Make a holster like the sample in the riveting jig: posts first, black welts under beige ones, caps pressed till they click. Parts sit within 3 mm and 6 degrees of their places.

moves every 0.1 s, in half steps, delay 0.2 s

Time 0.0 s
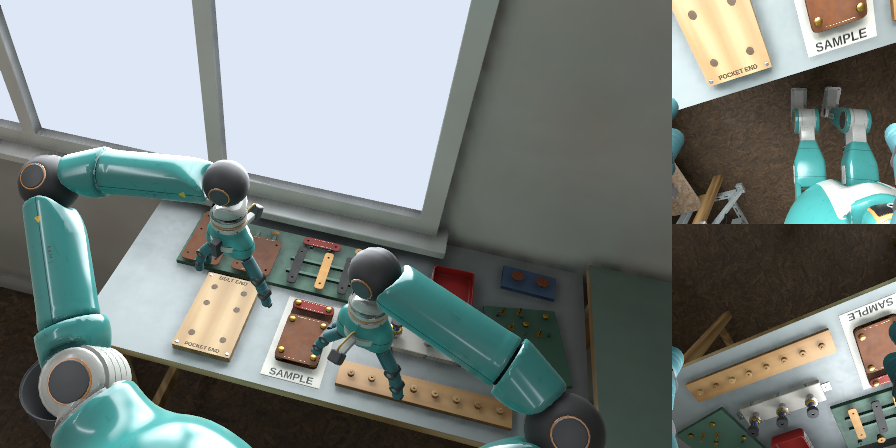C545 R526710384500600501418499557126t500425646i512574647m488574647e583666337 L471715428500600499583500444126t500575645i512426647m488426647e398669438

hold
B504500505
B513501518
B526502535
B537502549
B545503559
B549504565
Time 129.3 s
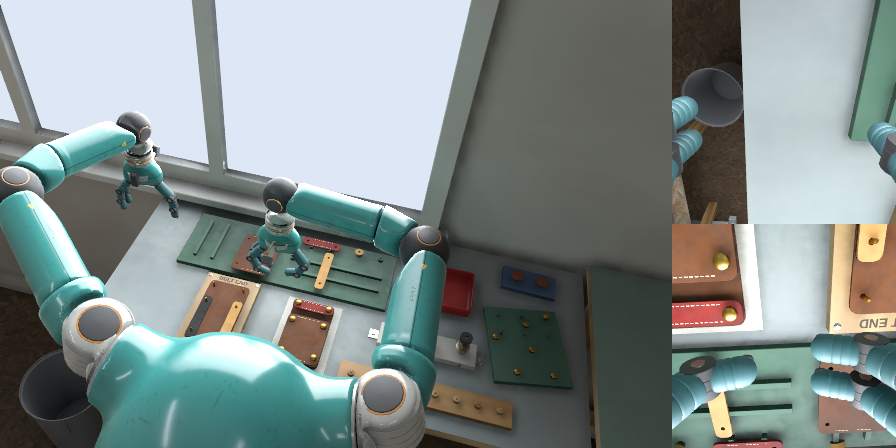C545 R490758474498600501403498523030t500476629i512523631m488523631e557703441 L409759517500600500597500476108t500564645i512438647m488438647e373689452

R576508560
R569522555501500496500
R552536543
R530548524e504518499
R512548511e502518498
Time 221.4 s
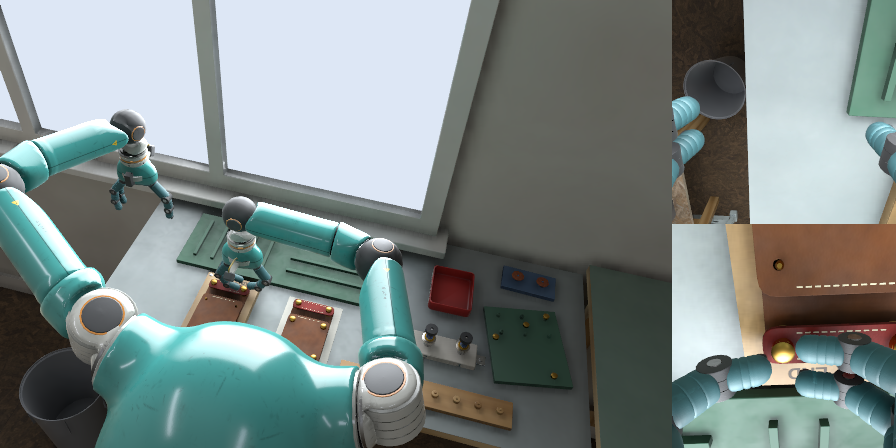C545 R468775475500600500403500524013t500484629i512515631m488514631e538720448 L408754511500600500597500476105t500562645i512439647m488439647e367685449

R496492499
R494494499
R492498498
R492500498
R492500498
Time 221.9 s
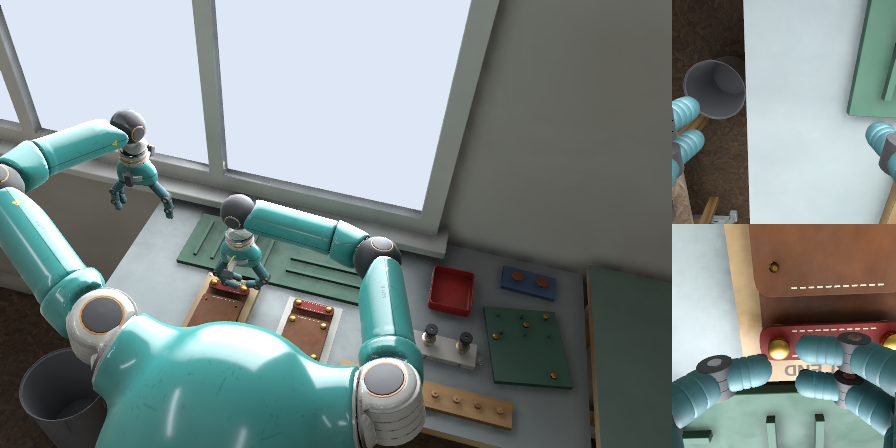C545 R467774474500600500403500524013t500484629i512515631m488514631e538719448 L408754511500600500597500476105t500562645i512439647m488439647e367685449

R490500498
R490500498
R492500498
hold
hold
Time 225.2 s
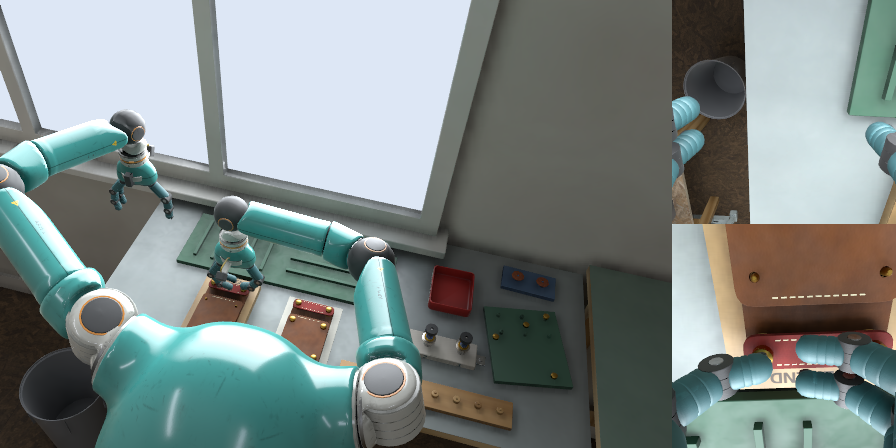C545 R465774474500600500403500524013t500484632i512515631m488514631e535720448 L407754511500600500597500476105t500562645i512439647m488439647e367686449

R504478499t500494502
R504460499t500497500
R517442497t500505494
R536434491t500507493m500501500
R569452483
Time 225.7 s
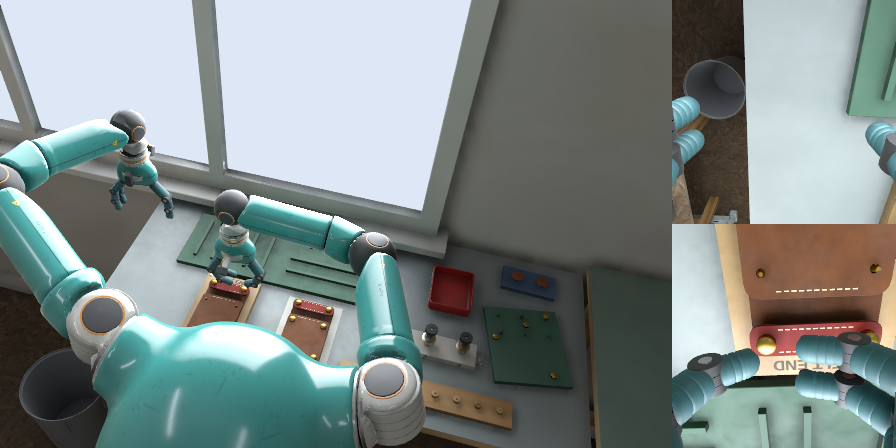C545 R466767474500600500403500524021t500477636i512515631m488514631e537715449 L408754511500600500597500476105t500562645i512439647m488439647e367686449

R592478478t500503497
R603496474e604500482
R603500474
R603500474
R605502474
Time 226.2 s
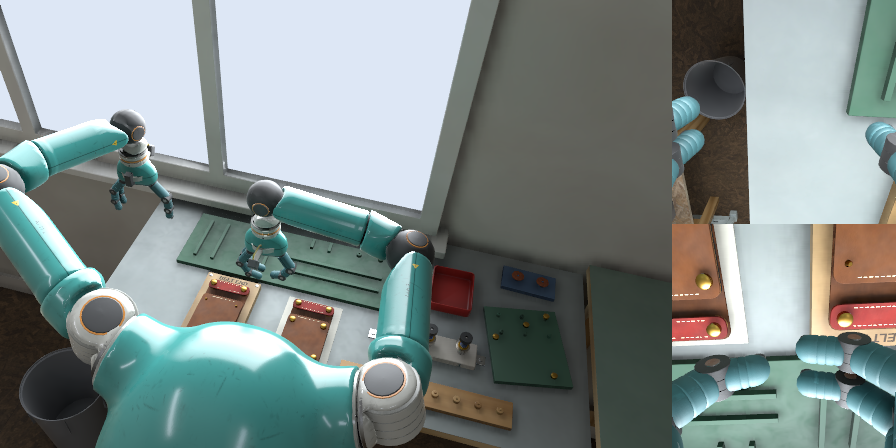C545 R485758469500600501403500524014t500483630i512515631m488515631e556712447 L408754511500600500597500476105t500562645i512439647m488439647e367686449

R605502474
R603500474
R603500474
R605502474
R605500474e581484424
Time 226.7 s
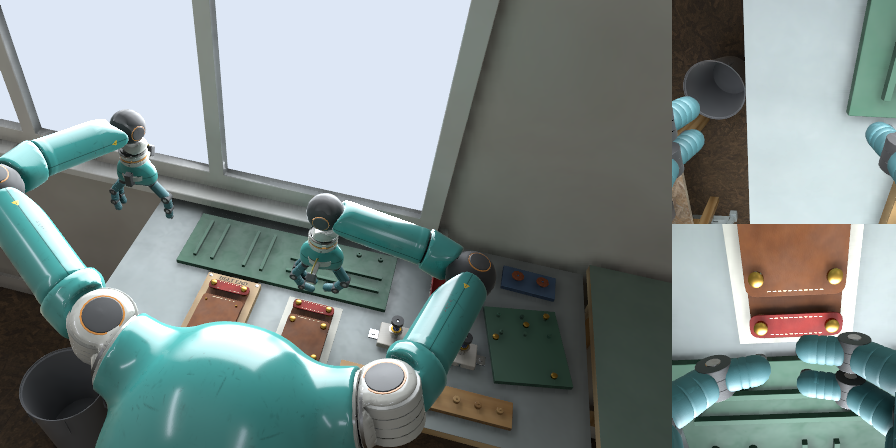C545 R514758462500600501403500524014t500484629i512515631m488515631e583713435 L408754511500600500597500476105t500562645i512439647m488439647e367685449

R603500474e573480419
R603500474e566480413
R603500476
R605502474
R605500474
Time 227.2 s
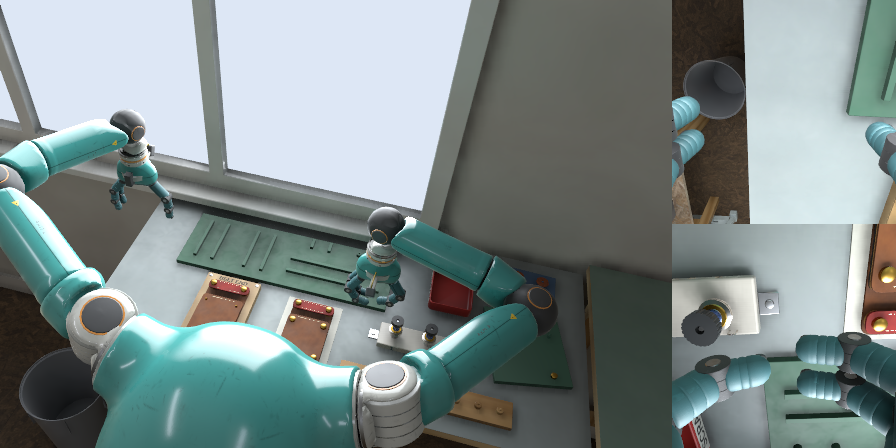C545 R546758454500600501403500524014t500484629i512515631m488515631e608708408 L408754511500600500597500476105t500562645i512439647m488439647e367686449

R603500474
R603500476
R605502474
R605500474
R603500474
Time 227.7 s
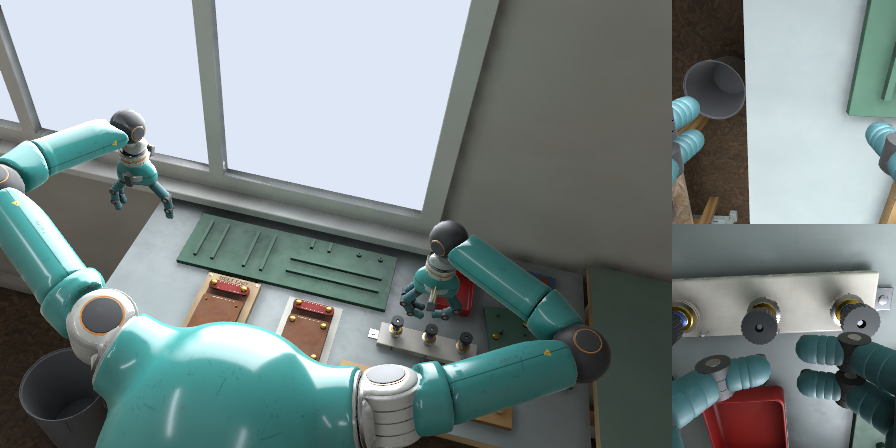C545 R572759447500600500403500524014t500484629i512515631m488515631e616701386 L408754511500600500597500476105t500562645i512439647m488439647e367686449

R603500474
R605502474
R605502474
R605500474
R605500474
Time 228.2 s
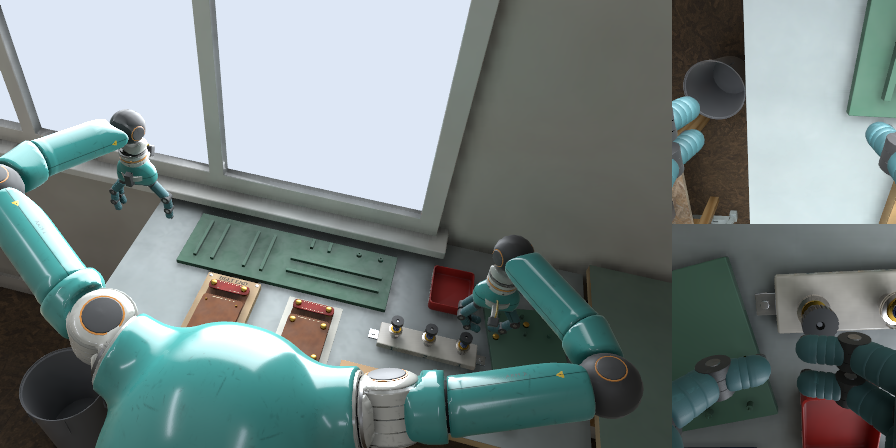C545 R601759440500600500403500524014t500484629i512515631m488515631e616691367 L408754511500600500597500476105t500562645i512439647m488439647e367686449

R603502474498500500500
R601504475
R590522477
R573542482
R543558488
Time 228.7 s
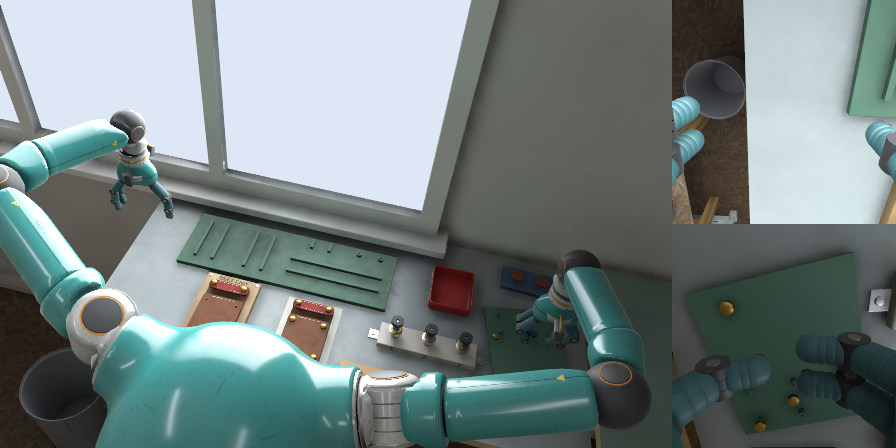C545 R633760432500600500403500524014t500484629i512515631m488515631e615687362 L408754511500600500597500476105t500562645i512439647m488439647e367686449

R517562495
R502552498
R500536500
R500520500
R500510500
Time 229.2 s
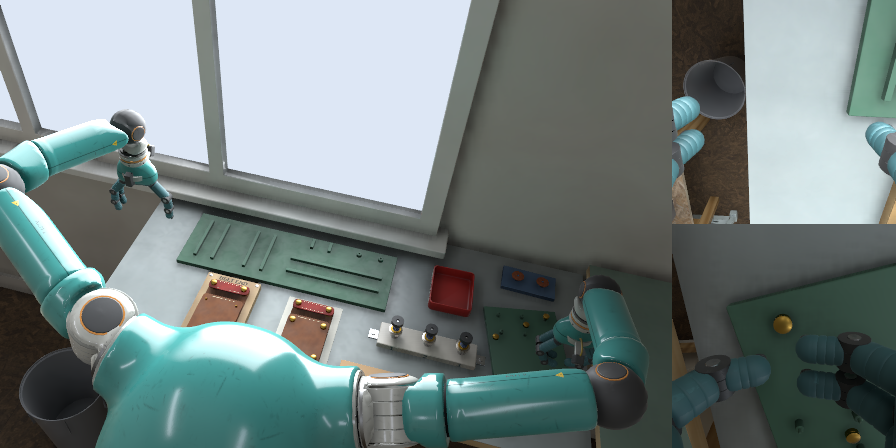C545 R641773430500600500403500524014t500484629i512515631m488515631e616691364 L408754511500600500597500476105t500562645i512439647m488439647e367686449

R498504500
hold
hold
hold
hold
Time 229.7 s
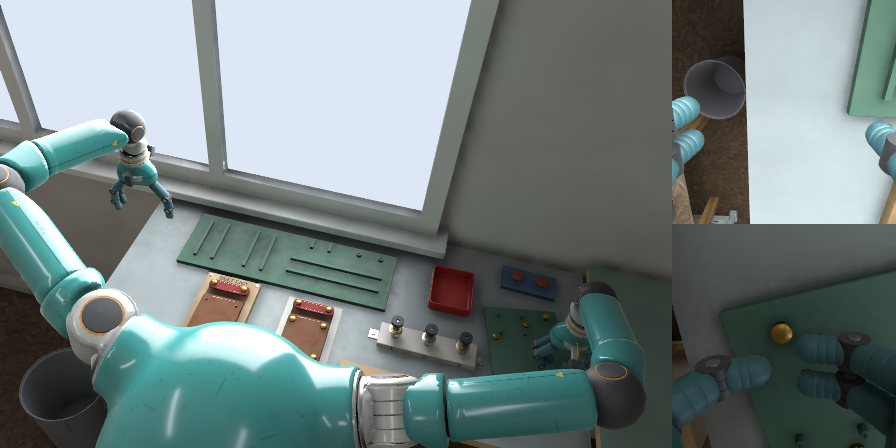C545 R641776430500600500403500524014t500484629i512515631m488515631e616692365 L408754511500600500597500476105t500562645i512439647m488439647e367686449

R501510496
R502518492
R499520494
R498518498
R500514498
R500510500
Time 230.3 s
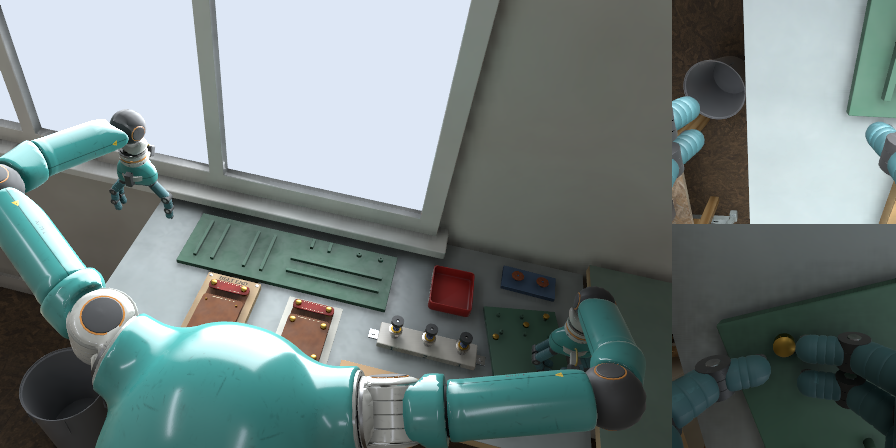C545 R641780429500600500403500524014t500484629i512515631m488515631e616693365 L408754511500600500597500476105t500562645i512439647m488439647e367686449

R500504500
hold
Rt500504500i500496500m500496500
Rt500505500i500495500m500495500
Ri500495500m500495500
Rt500504500i500495500m500495500
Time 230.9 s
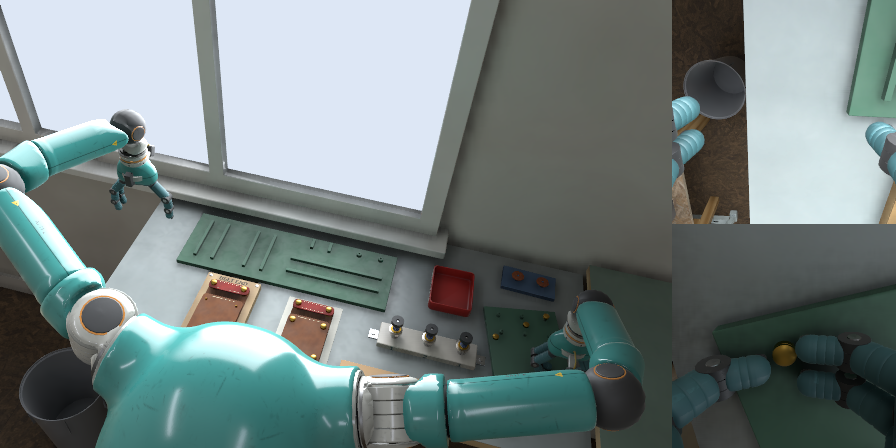C545 R641781429500600500403500524011t500485629i512513631m488513631e617694365 L408754511500600500597500476105t500562645i512439647m488439647e367686449

Rt500499500i500500499m500495500
Ri500500499m500495500
Rt500501499i500497499m500500499
Rt500504498i500496498m500500498
hold
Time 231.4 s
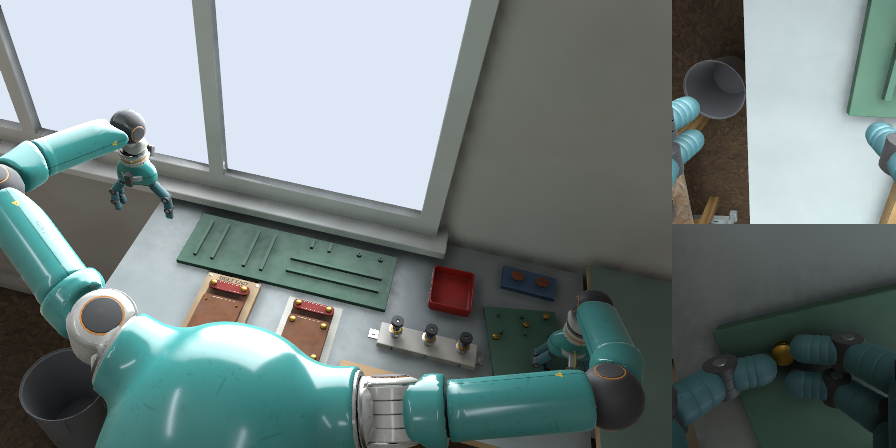C545 R641781429500600500403500524005t500487630i512512631m488506631e617693365 L408754511500600500597500476105t500562645i512439647m488439647e367686449

Ri500495498m500499499
Rm500499500
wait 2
R500490500
R500474500
R502444502
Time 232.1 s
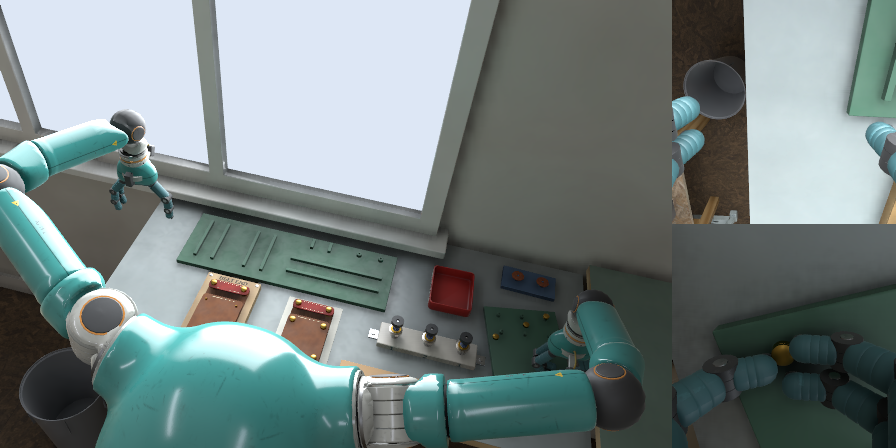C545 R641781429500600500403500524004t500487630i512511631m488506629e617693365 L408754511500600500597500476105t500562645i512439647m488439647e367686449

R498420502
R481416504
R457426510
R430452514
R406480520
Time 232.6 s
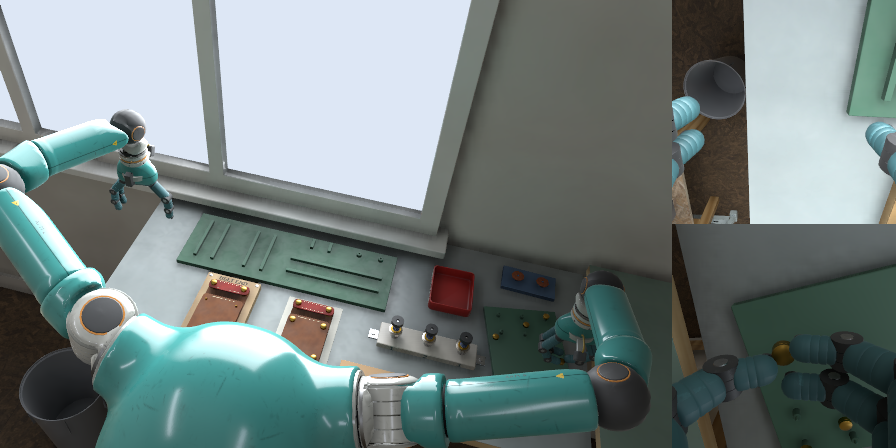C545 R639765429500600500403500524004t500488630i512511632m488506629e615687362 L408754511500600500597500476105t500562645i512439647m488439647e367686449

R396496520
R394500521
R394500521
R394500521
R396500522
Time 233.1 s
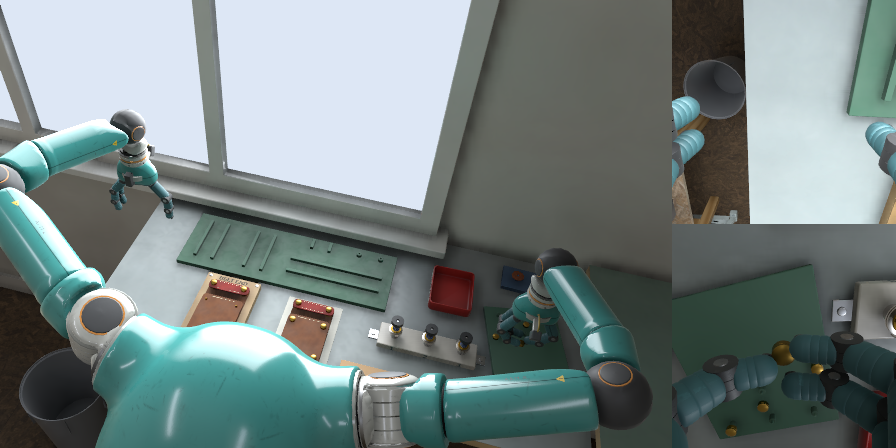C545 R614759434501600500403501524004t500488630i512511632m488506629e614686361 L408754511500600500597500476105t500562645i512439647m488439647e367686449

R394500521e509530547
R394500521
R393498523
R394500521
R396500522
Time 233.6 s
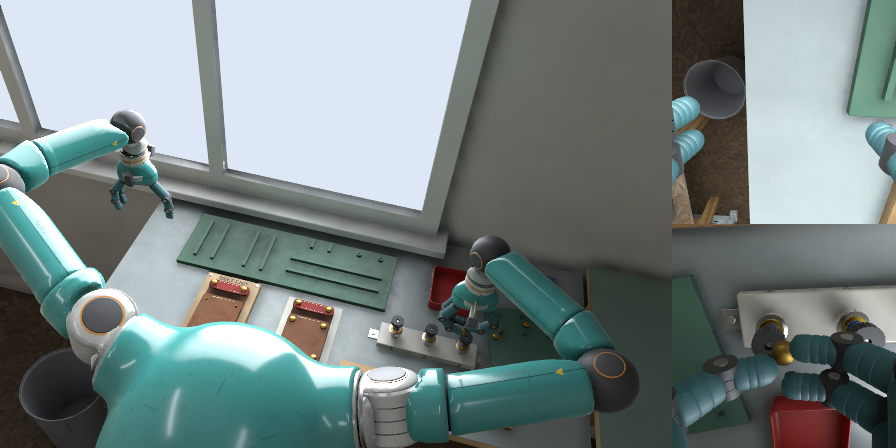C545 R585759440501600500403501524004t500488630i512511632m488506629e617694373 L408754511500600500597500476105t500562645i512439647m488439647e367686449

R396500520
R394500521
R394500521
R394500521e452526598
R394500521502500502500e440518596
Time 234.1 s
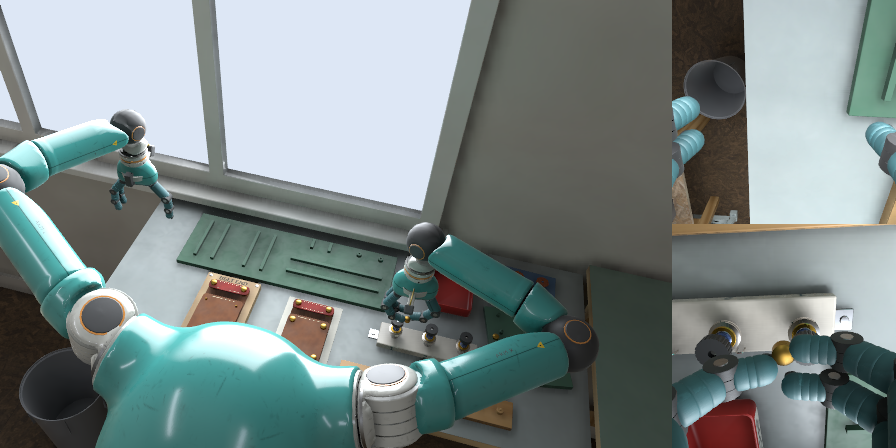C545 R555759446500600500403501524004t500488630i512511632m488506629e612707398 L408754511500600500597500476105t500562645i512439647m488439647e367686449

R394500521
R394500519
R396500520i500494496
R396500522
R394500521
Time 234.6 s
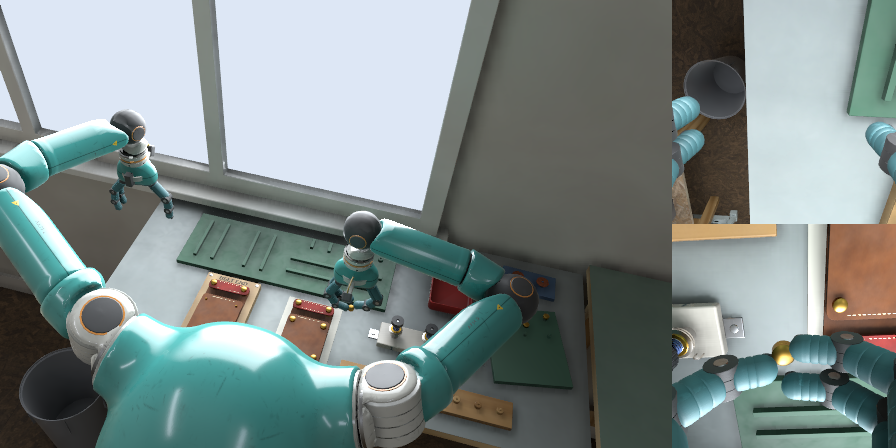C545 R523758452500600500403500524004t500488630i512511632m488506629e590714429 L408754511500600500597500476105t500562645i512439647m488439647e367686449

R394500521
R396500522
R396500520
R394500519
R394500521e397486526
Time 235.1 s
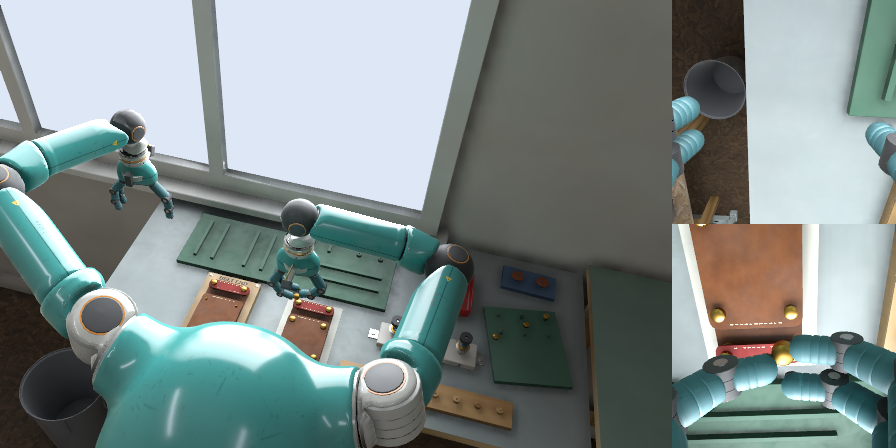C545 R496759458500600500403500524004t500487630i512511631m488506629e568715443 L408754511500600500597500476105t500562645i512439647m488439647e367686449

R396500522
R396500522502498500500
R396502520
R402512519
R417530518
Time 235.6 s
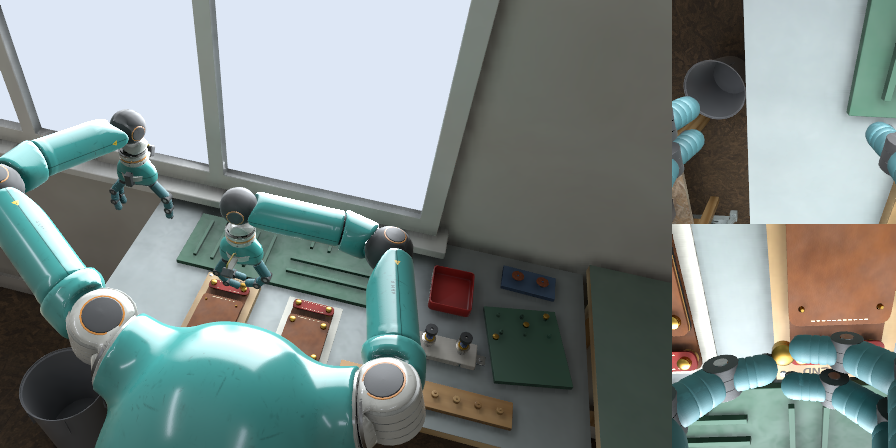C545 R467759464500600499403500523004t500487630i512511631m488506629e539712449 L408754511500600500597500476105t500562645i512439647m488439647e367686449

R447548512
R474558505
R491550502
R498534500
R500520500
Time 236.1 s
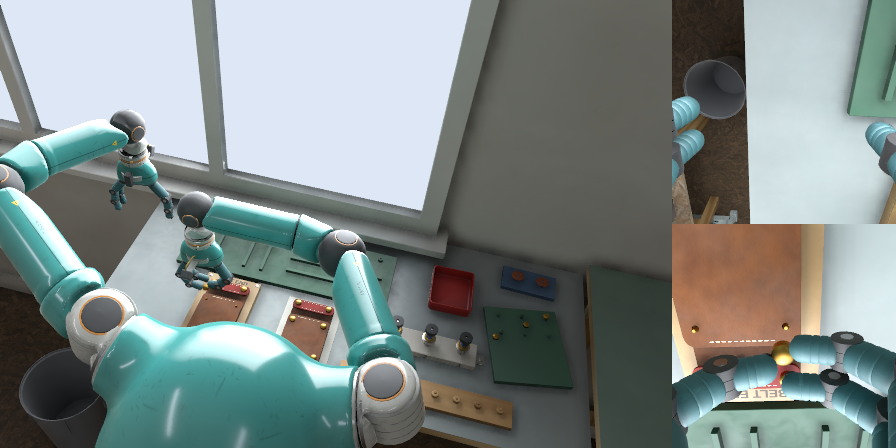C545 R448768467500600500403500523004t500487630i512511631m488506629e520716447 L407754511500600500597500476105t500562645i512439647m488439647e367686449

R500512500
hold
hold
hold
hold
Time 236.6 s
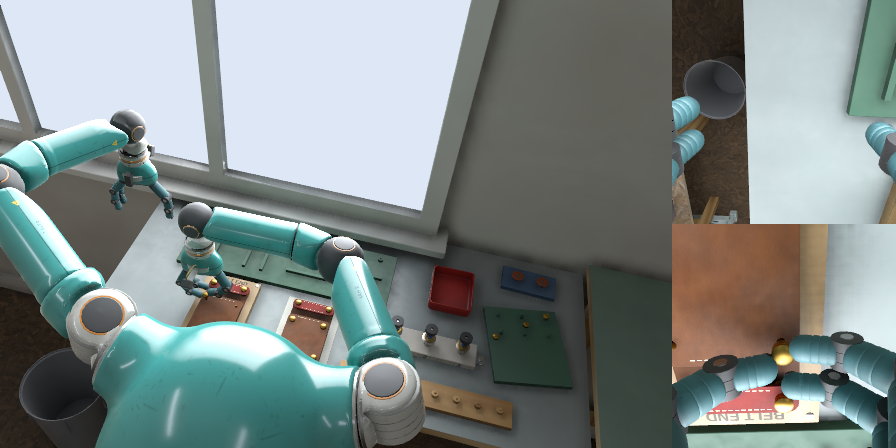C545 R448774467500600500403500523004t500487630i512511631m488506629e520719447 L408754511500600500597500476105t500562645i512439647m488439647e367686449

hold
R502502498
R503504496
R500506498
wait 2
R500502500
R500504500
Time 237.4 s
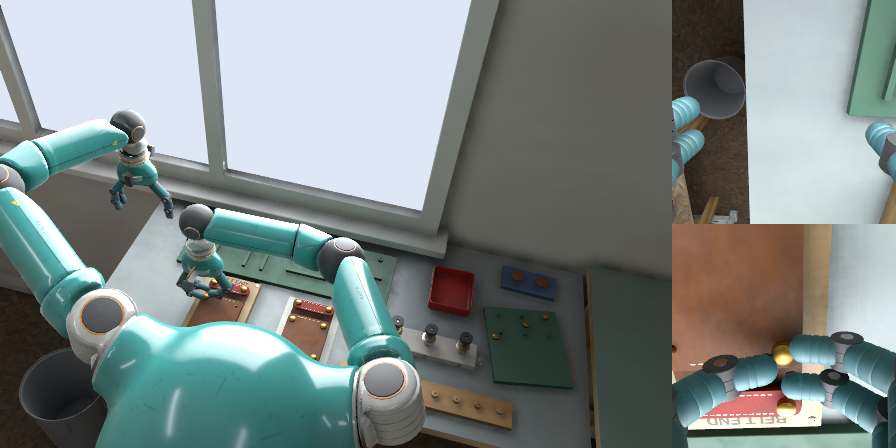C545 R448775467500600500403500523004t500487630i512511631m488506629e520719447 L408754511500600500597500476105t500562645i512439647m488439647e367686449

R500506500
Rt500501499i500497498
R500502500t500500499i500499500
Rt500498500i500502500m500502500e500492502
Rt500497500i500503500m500503500
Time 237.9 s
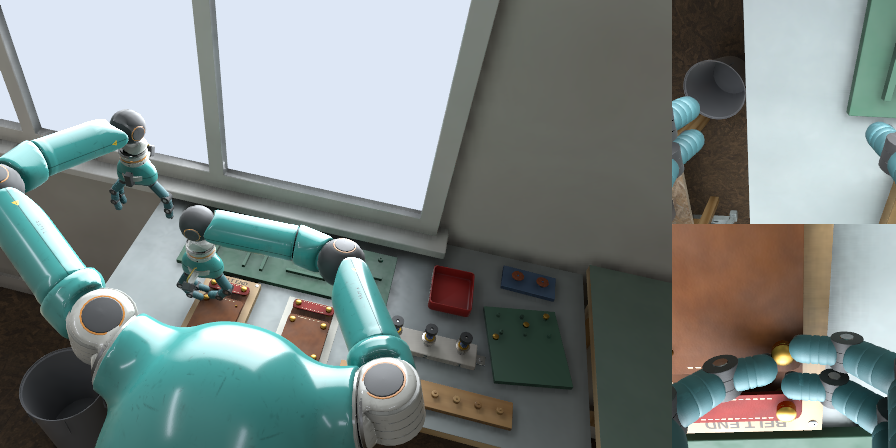C545 R448776467500600500403500523004t500487630i512511631m488506629e520720447 L408754511500600500597500476105t500562645i512439647m488439647e367686449

Rt500496500i500505500m500504500
Rt500498500i500503500m500506501
Ri500501500m500506501
hold
hold
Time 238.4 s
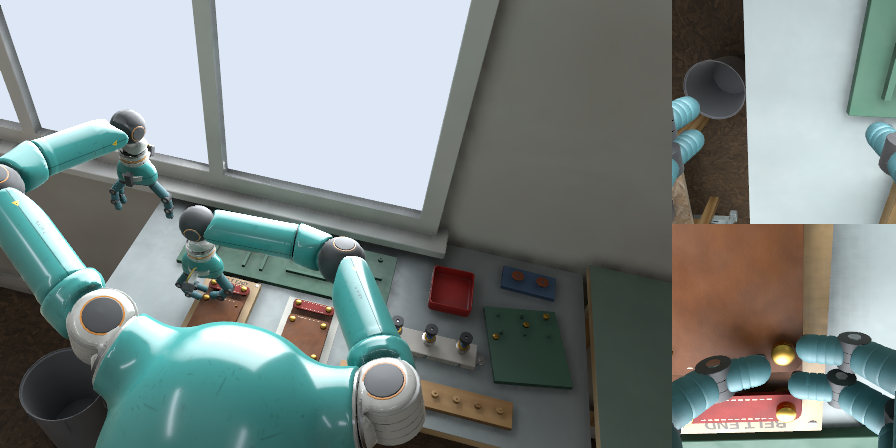C545 R448776467500600500403500523012t500484629i512515631m488511629e520719447 L408754511500600500597500476105t500562645i512439647m488439647e367686449

Rt500501500
R500498500
R500494500
R498492500
R496492499
R494494499
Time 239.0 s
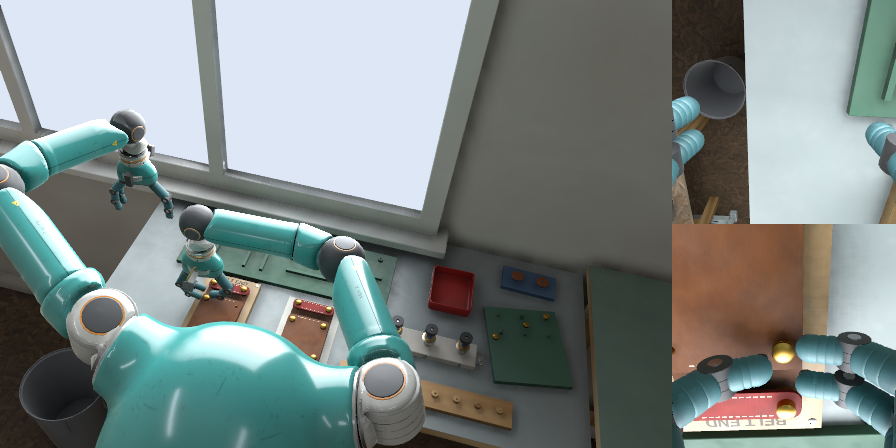C545 R448775467500600500403500523013t500485629i512515631m488514630e520719447 L408754511500600500597500476105t500562645i512439647m488439647e367686449

R492496498
R490500498
R490500498
R492500498
R492500498
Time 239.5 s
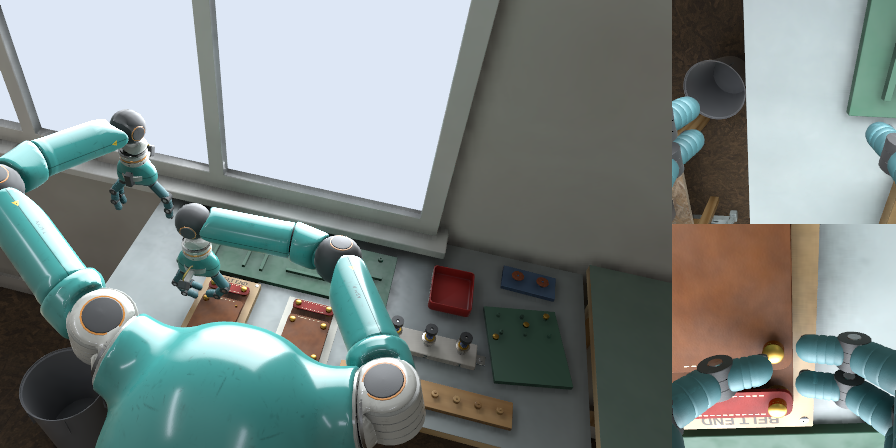C545 R446774466500600500403500523013t500485629i512515631m488514630e518718446 L408754511500600500597500476105t500562645i512439647m488439647e367686449

R492500498
hold
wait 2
R500502502
R500504502
R500506500
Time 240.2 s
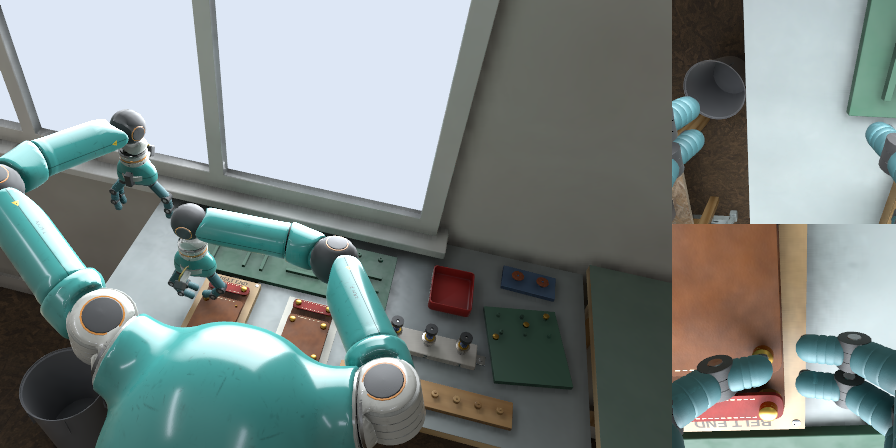C545 R444774466500600500403500523013t500485629i512515631m488514630e517718446 L408754511500600500597500476105t500562645i512439647m488439647e367686449

R502506498
R502506498
R502508500
R502510500t500499501
R500510500
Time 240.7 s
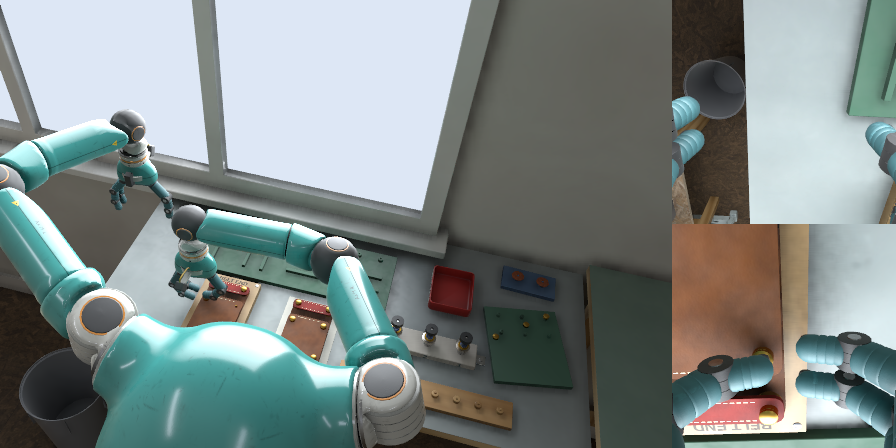C545 R445775466500600500403500523012t500485629i512515631m488514630e517718446 L408754511500600500597500476105t500562645i512439647m488439647e367686449

R500512500t500498503
R500514500t500497503
R500516500t500496504
R500518500t500496505
R500518500t500495506
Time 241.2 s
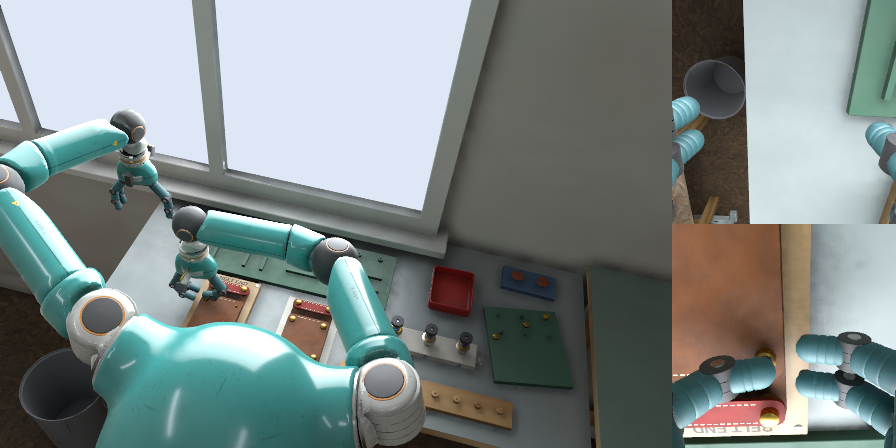C545 R445775466500600500403500523011t500487627i512515631m488514630e517719446 L408754511500600500597500476105t500562645i512439647m488439647e367686449

R500520500t500495507
R500522500t500494507
R500524500t500494508
R500526500t500493509
Rt500492510
Rt500491510
Rt500490511
hold
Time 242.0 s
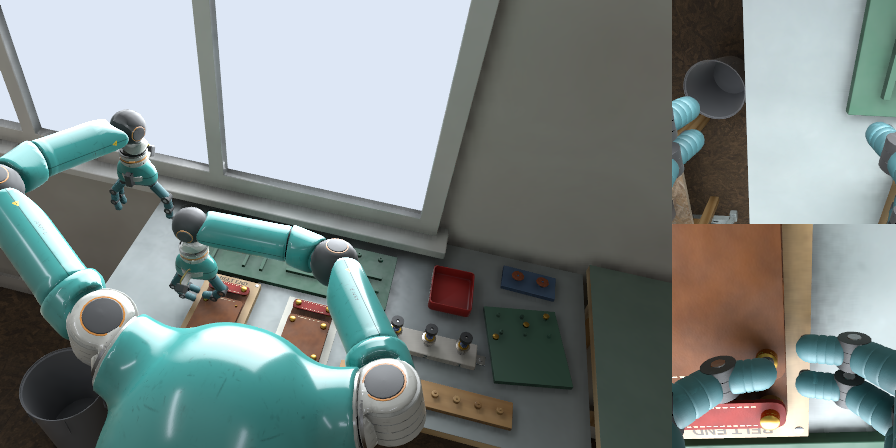C545 R445776466500600501403500523011t500487626i512515631m488514630e517719446 L408754511500600500597500476105t500562645i512439647m488439647e367686449

Rt500489512
R500524500t500488512
R500518500t500488512
R500510500t500487512
R500504500
R502502500
R502500500
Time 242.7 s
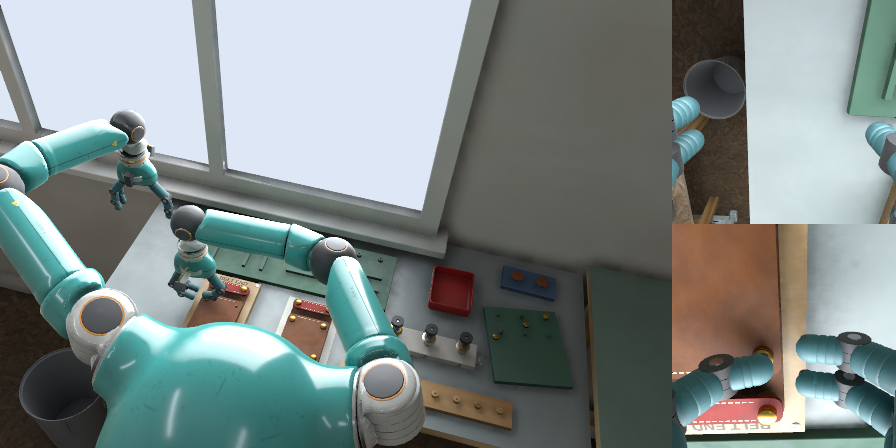C545 R444775466500600500403500523013t500484631i512515631m488514630e516719446 L407754511500600500597500476105t500562645i512439647m488439647e367686449

R504494501t500491505
R504480499t500492503
R506462499t500496500
R518440500t500506494
R537432497t500508493m500501501
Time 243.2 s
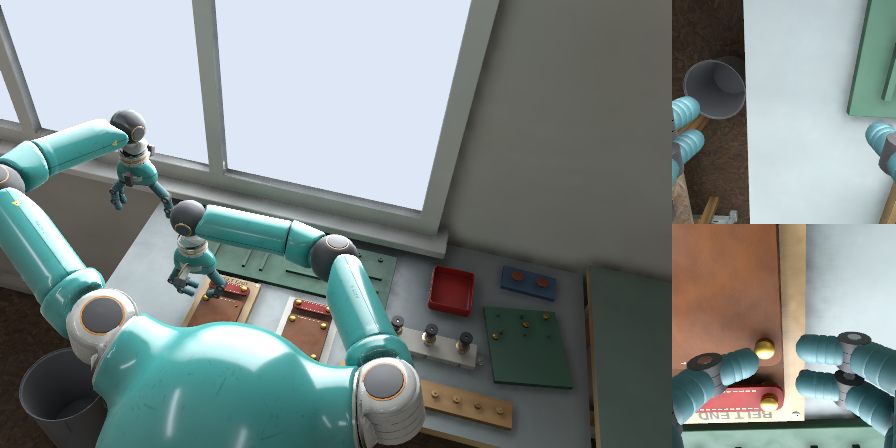C545 R445769466500600500403500523022t500475637i512515631m488514630e517716446 L408754511500600500597500476105t500562645i512439647m488439647e367686449

R568452495t500507494i500500499e567474513
R593478492
R606496491
R606502491
R606500491
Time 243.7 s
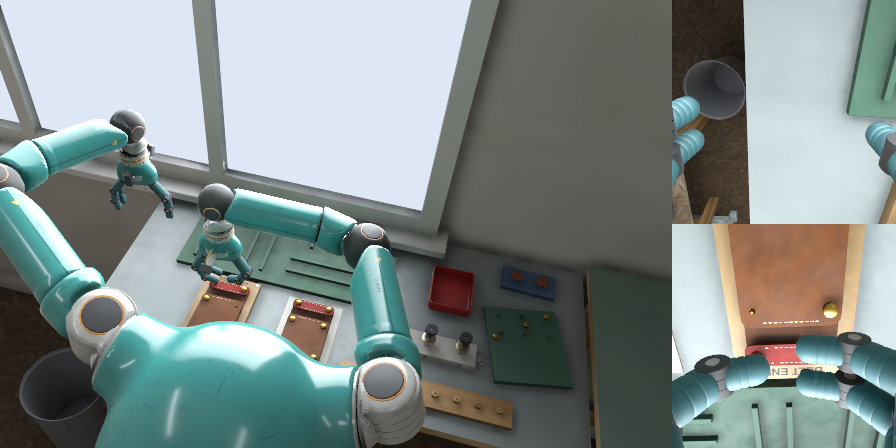C545 R462758465499600501403499523014t500483630i512515630m488515631e532711449 L408754511500600500597500476105t500562645i512439647m488439647e367685449

R606500491
R606500491
R606500491e596498470
R606502491
R606502491
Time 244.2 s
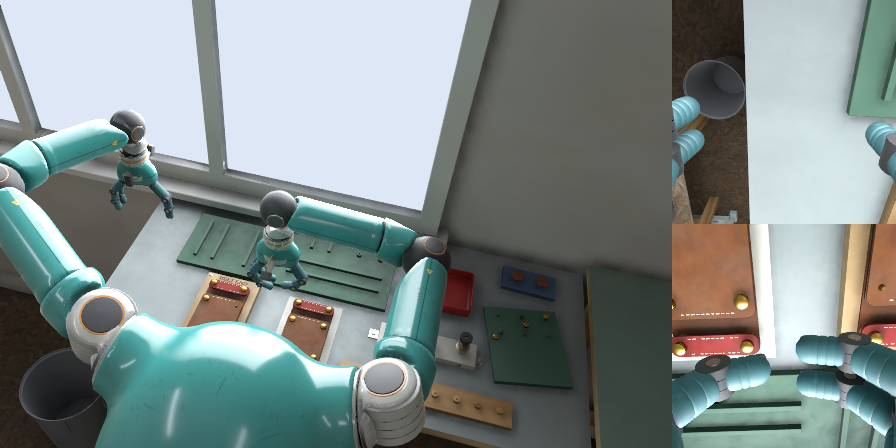C545 R491758462499600501403499523014t500483630i512515630m488515631e561714445 L408754511500600500597500476105t500562645i512439647m488439647e367685449

R606500491
R606500491
R606500491498502500500
R606502491
R606500491
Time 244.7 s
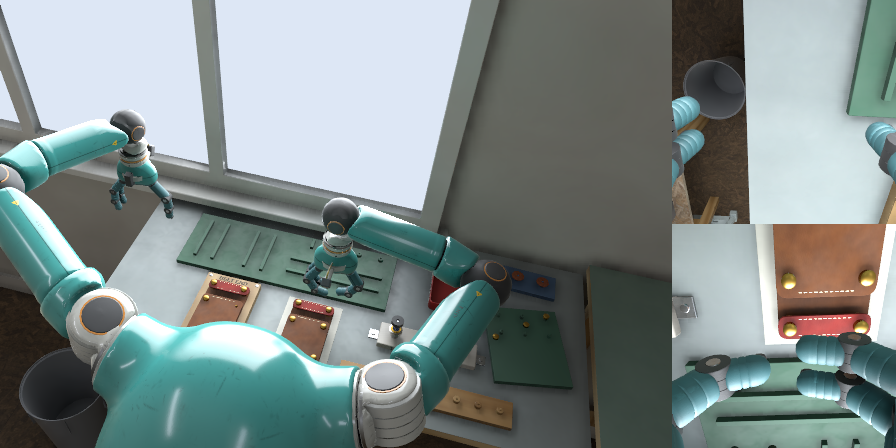C545 R524759459499600500403499524014t500483630i512515630m488515631e591714428 L408754511500600500597500476105t500562645i512439647m488439647e367685449

R606500491
R606500491e554476423
R606500493
R608500491
R606502491
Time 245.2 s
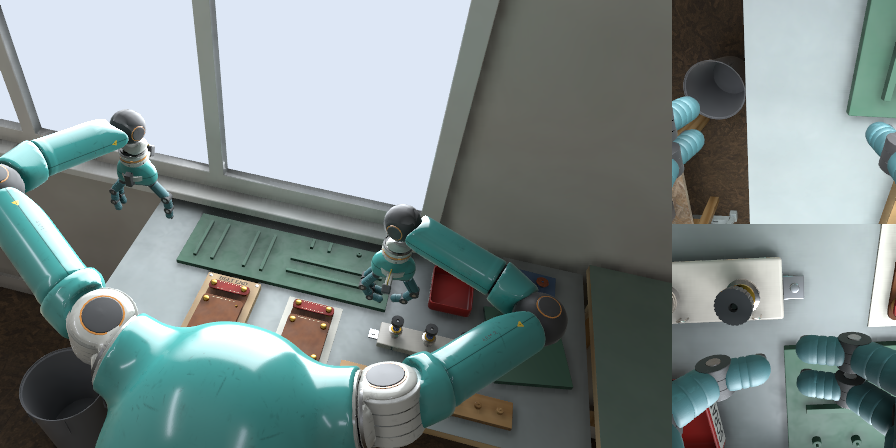C545 R551758457499600500403499524014t500483630i512515630m488515631e606710411 L408754511500600500597500476105t500562645i512439647m488439647e367685449

R606502491
R606500491
R606500491
R608502491
R608502491
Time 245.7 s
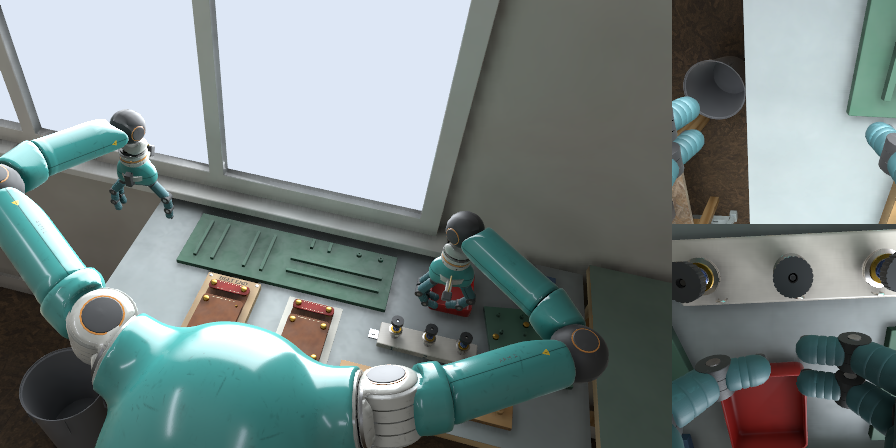C545 R580759455499600500403499524014t500483630i512515630m488515631e615704390 L408754511500600500597500476105t500562645i512439647m488439647e367685449

R604504492
R591522494
R573542494e501496484
R544558495
R517560497500500498500
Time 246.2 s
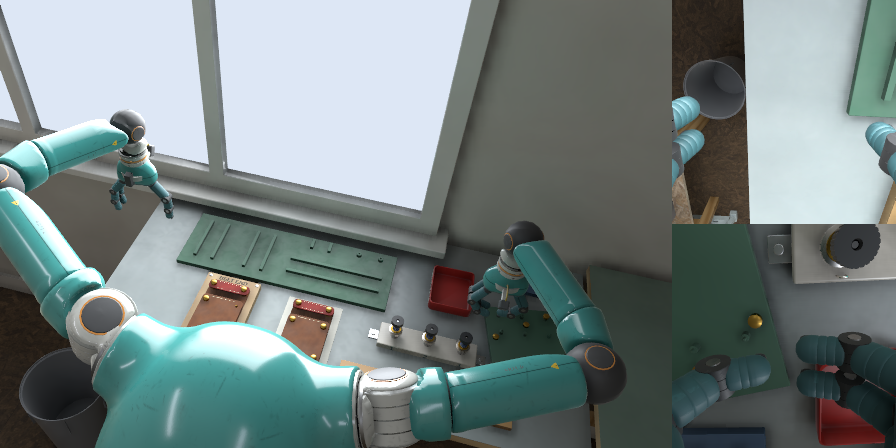C545 R608762452499600500403499524014t500483630i512515630m488515631e617700379 L408754511500600500597500476105t500562645i512439647m488439647e367685449

R504552499
R500536500
R500520500
R500510500
hold
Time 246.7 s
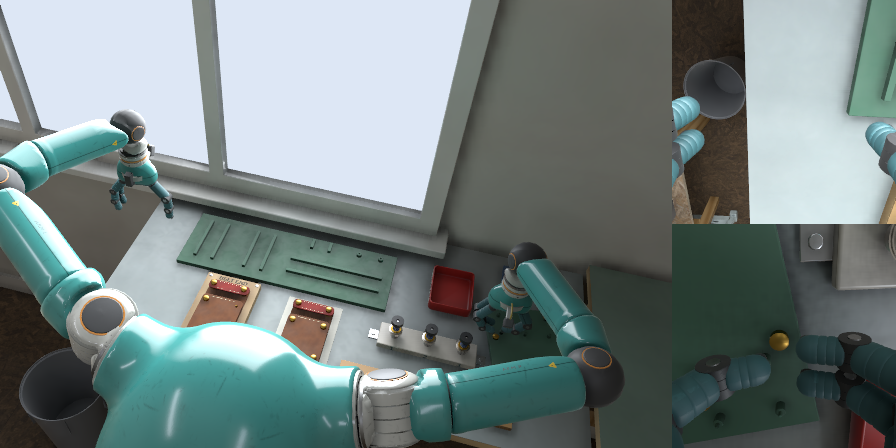C545 R612775452500600500403500524014t500483630i512515630m488515631e617703379 L408754511500600500597500476105t500562645i512439647m488439647e367686449

hold
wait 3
R500484500
R504470503500498500500
R511472506500488500500
R520484512500476500500
